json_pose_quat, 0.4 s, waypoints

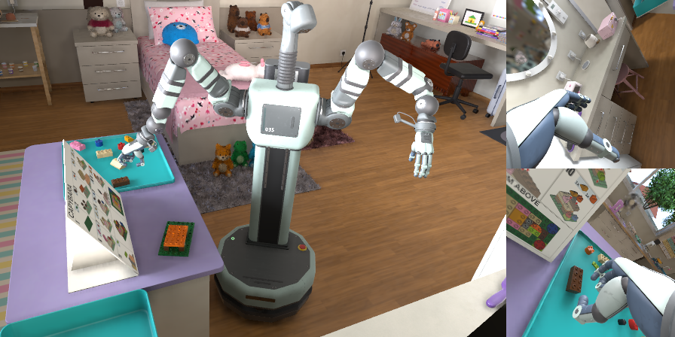R 267 -545 866, 1 -2 -100, 20 -98 2, 20, tips 14 17 90, 14 62 92, 6 36 62, -8 34 55. L 324 459 1041, 0 0 -100, -100 0 0, 81, tips 13 10 103, 18 -89 104, 3 -90 105, -11 -90 102. Base. Camera 1481 18 1688, -84 -7 -53, -12 99 6
{"right": {"position": [0.267, -0.545, 0.866], "rotation": [0.011, 0.995, 0.099, 0.004], "gripper": 0.020, "thumb": [0.014, 0.017, 0.090], "index": [0.014, 0.062, 0.092], "middle": [0.006, 0.036, 0.062], "ring": [-0.008, 0.034, 0.055]}, "left": {"position": [0.324, 0.459, 1.041], "rotation": [0.001, 0.707, -0.707, 0.000], "gripper": 0.081, "thumb": [0.013, 0.010, 0.103], "index": [0.018, -0.089, 0.104], "middle": [0.003, -0.090, 0.105], "ring": [-0.011, -0.090, 0.102]}, "base": [0.000, 0.000, 0.000]}

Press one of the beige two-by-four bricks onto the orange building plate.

{"right": {"position": [0.132, -0.599, 0.866], "rotation": [0.017, 0.998, -0.055, 0.001], "gripper": 0.021, "index": [0.013, 0.063, 0.092], "ring": [-0.008, 0.034, 0.056]}, "left": {"position": [0.323, 0.458, 1.041]}}
